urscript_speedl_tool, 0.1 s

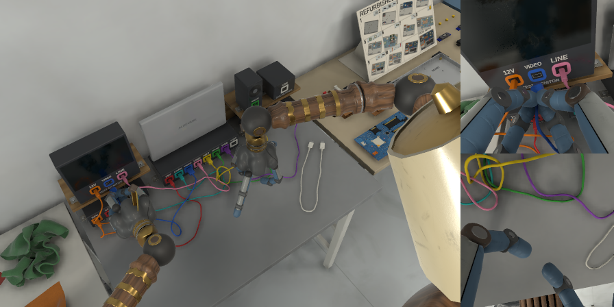R 32 1076 707, 1 100 0, 90 0 -44, 28, tips 0 -24 163, 145 0 159, 0 23 163, -146 0 158. L -390 1019 621, -59 31 75, 61 -44 66, 5, tips 0 10 175, 8 -2 175, -1 -15 179, -12 2 177. Base. Camera 1184, -4 80 60, 100 5 0

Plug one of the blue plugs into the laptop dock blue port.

speedl(in_tool([0.000, 0.000, 0.000, 0.00, 0.00, 0.00]), a=5) # right
rq_move(218) # right
set_thumb([0.000, 0.000, 0.000]) # right
set_index([0.000, 0.000, 0.000]) # right
set_middle([0.000, 0.000, 0.000]) # right
set_ring([0.000, 0.000, 0.000]) # right
speedl(in_tool([0.003, 0.008, 0.016, 0.00, 0.00, 0.00]), a=5) # left
rq_move(255) # left
set_thumb([0.000, 0.000, 0.000]) # left
set_index([0.000, 0.000, 0.000]) # left
set_middle([0.000, 0.000, 0.000]) # left
set_ring([0.000, 0.000, 0.000]) # left
set_base([0.000, 0.000, 0.00])
